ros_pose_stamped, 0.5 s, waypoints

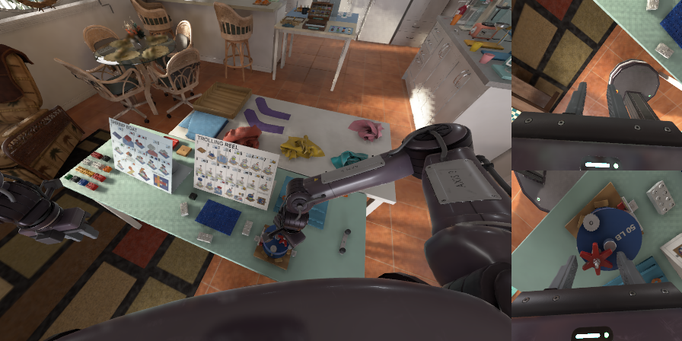R 325 -151 155, 1 0 -100, 91 42 0, 61. L 370 451 322, 0 0 -100, 4 -100 0, 31. Base. Camera 129 -9 854, 60 -9 -79, -15 -99 0
right_pose: {position: {x: 0.3251, y: -0.1505, z: 0.1547}, orientation: {x: 0.538, y: 0.843, z: 0.001, w: 0.003}}
right_gripper: {position: 0.0607}
left_pose: {position: {x: 0.3696, y: 0.4512, z: 0.3220}, orientation: {x: -1.000, y: -0.022, z: -0.002, w: 0.001}}
left_gripper: {position: 0.0309}
base: {forward: 0.0000, left: 0.0000, turn_left: 0.000}

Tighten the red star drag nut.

right_pose: {position: {x: 0.3251, y: -0.1507, z: 0.1546}, orientation: {x: 0.533, y: 0.846, z: 0.000, w: 0.003}}
right_gripper: {position: 0.0402}
left_pose: {position: {x: 0.3696, y: 0.4510, z: 0.3221}, orientation: {x: -1.000, y: -0.022, z: -0.001, w: 0.001}}
